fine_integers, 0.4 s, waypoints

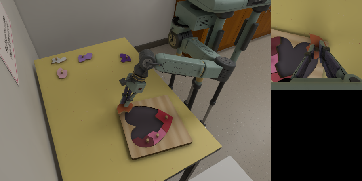R 667 276 89, 41 5 -91, 13 -99 1, 13. Base. Camera 847 837 794, -26 -64 -73, -93 36 2
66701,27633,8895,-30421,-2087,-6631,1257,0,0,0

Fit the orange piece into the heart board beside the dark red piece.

65073,38152,7683,-30559,-660,-6706,0,-5,3,0
